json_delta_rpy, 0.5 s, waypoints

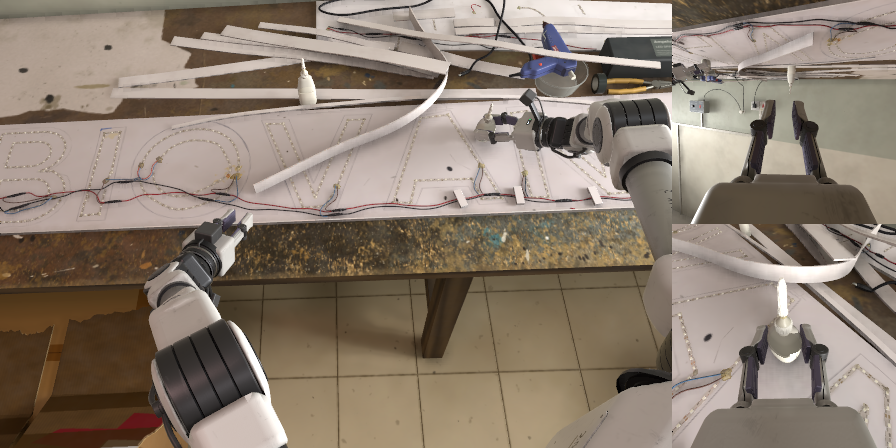R 600 -667 40, 89 17 -43, 20 -98 1, 40. L 739 -71 207, 39 -78 -49, 89 46 -2, 22. Camera 228 135 1067, 38 -32 -87, -72 -70 -5

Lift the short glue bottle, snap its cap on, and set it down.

{"right": {"position": {"x": -1.9, "y": -0.2, "z": -0.6}, "rotation": {"roll": -0.2, "pitch": 0.5, "yaw": 0.0}, "grip": 0.73}, "left": {"position": {"x": 0.3, "y": -0.5, "z": -0.2}}}
